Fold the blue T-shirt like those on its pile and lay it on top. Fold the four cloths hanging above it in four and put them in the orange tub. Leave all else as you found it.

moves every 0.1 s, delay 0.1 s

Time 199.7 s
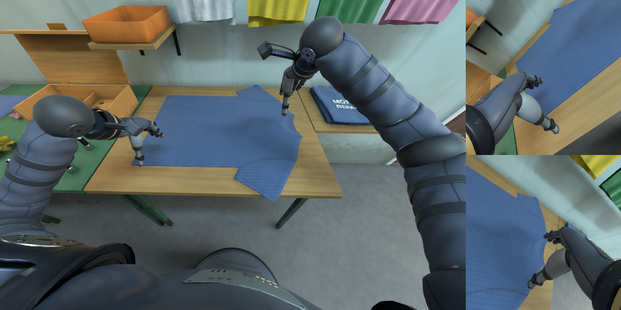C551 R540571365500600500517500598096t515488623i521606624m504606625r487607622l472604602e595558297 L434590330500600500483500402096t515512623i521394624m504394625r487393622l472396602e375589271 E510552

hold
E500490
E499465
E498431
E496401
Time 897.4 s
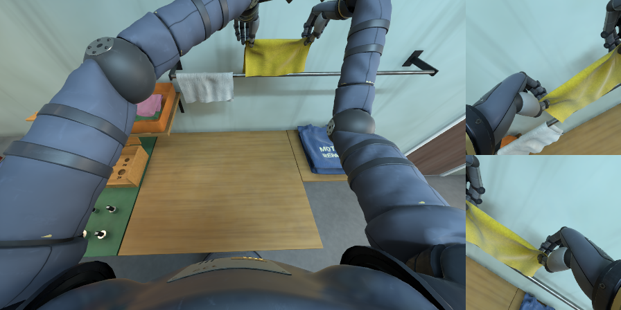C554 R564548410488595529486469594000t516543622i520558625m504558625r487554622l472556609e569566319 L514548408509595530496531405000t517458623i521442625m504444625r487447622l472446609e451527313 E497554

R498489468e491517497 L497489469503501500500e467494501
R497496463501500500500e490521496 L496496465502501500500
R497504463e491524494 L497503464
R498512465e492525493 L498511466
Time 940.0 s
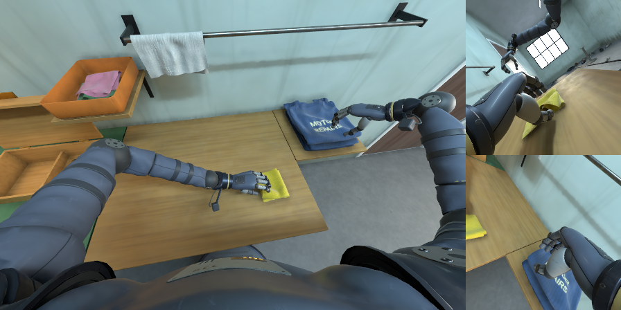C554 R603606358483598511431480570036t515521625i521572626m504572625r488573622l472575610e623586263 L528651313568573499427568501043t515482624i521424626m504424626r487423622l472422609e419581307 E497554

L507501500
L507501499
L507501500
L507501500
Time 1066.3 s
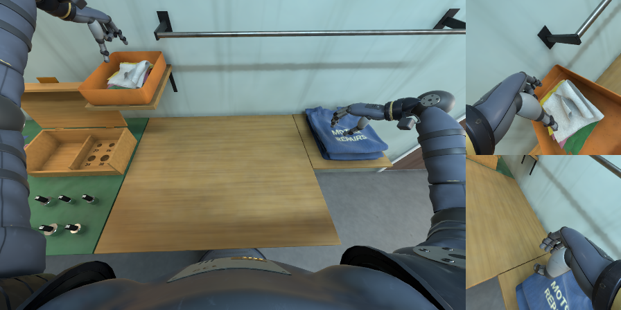C554 R603606358483598511432481571037t515521625i521572626m504572625r488573622l472576609e622589264 L397555403497599517469515406062t515506624i515402626m506457574r490460566l479461559e392541301 E497554

L499500491501512507500i500501499m500499501l500500501
L499501492501512507500t500492499i500503499
L499500492502513506500t500497500i500503500
L499501492502513506500t500491500i500505500
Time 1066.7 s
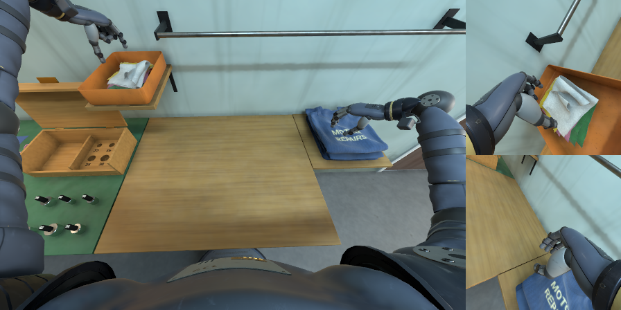C554 R603606358483598511432481571037t515521625i521572626m504572625r488573622l472576609e622589264 L397555399489597520449512415052t515499625i515407625m506456575r490460567l479461560e389543298 E497554

L499501492501512506500t500496500i500506500
L500501492501512507500t500491500
L500501492502513507500t500497500i500505500
L499502492503513507500t500497500i500506500e493502495
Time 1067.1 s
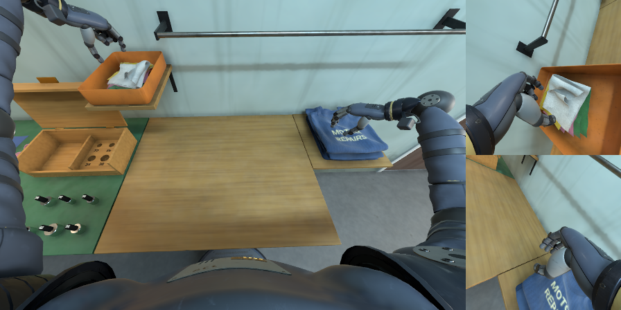C554 R603606358483598511432481571037t515521625i521572626m504572625r488573622l472576609e622589264 L396555396484595525433508426042t515492625i515413625m506456575r490460567l479461560e387544297 E497554

L498503492503513506500t500498500e492502492
L499505492504513506500t500492500i500505500
L499506492504513506500t500497500i500505500
L499506492505513506500t500492500i500505500
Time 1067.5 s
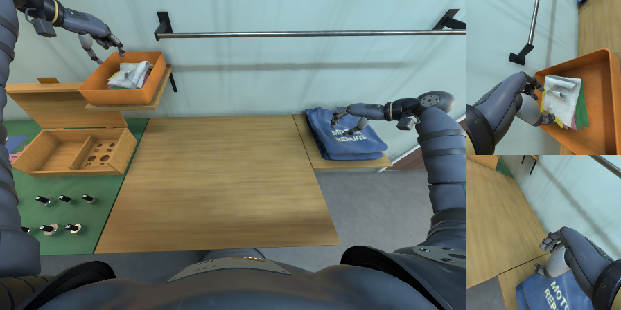C554 R603606358483598511432481571037t515521625i521572626m504572625r488573622l472576609e622589264 L395557393481592533421505439036t515489625i515419625m506456575r490460567l479461560e385545294 E497554

L499507492506513506500t500498500i500505500
L499508493506513506500t500497500i500505500
L498508493506513506500t500496500i500505500
L498509493507513505500t500495500i500505500
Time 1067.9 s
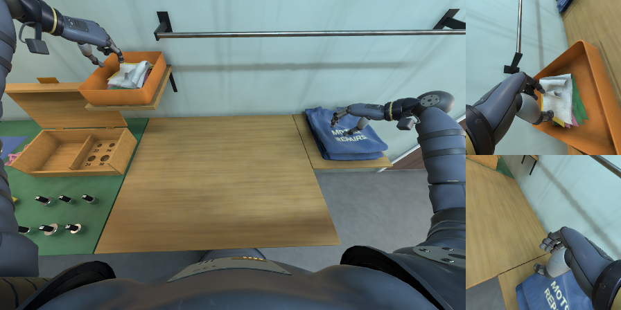C554 R603606358483598511432481571037t515521625i521572626m504572625r488573622l472576609e622589264 L395559390480587544410501457028t515484625i515425625m506456575r490460567l479461560e381549290 E497554

L499509493507513505500t500495500i500504500
L499510493506512505500t500495500i500505500
L498508494506510504500t500495500
L499507496505508503500t500498500i500501500
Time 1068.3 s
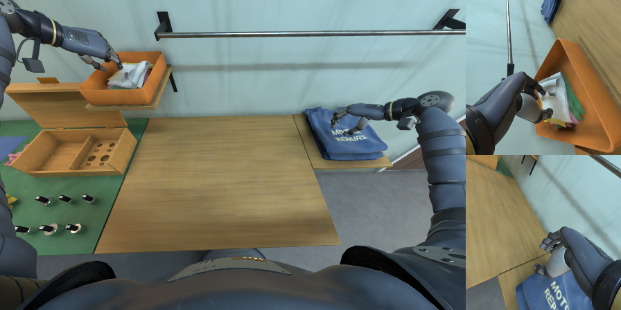C554 R603606358483598511432481571037t515521625i521572626m504572625r488573622l472576609e622589264 L394563388483581557403497474020t515478625i515431625m506456575r490460567l479461560e377554286 E497554

L499505497504506502500t500493499i500506499m500500498r500500499l500500499
L500503498502504501500t500498500i499500500m500500499
Lt500493499i500506499
Lt500501500i500499500m500500501
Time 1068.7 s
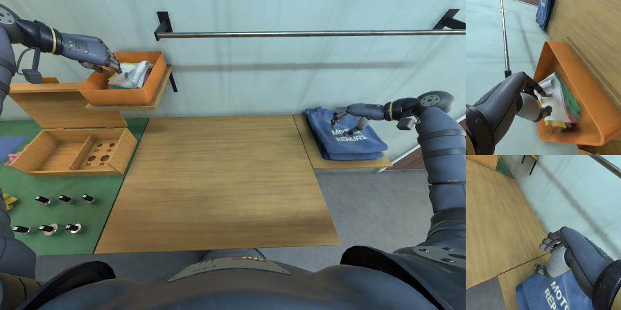C554 R603606358483598511432481571037t515521625i521572626m504572625r488573622l472576609e622589264 L394565387486576563401495484012t515472624i515434625m506456573r490460566l478461559e376556284 E497554

Lt500501500
hold
L500501500501500500500
L500503500502500501500
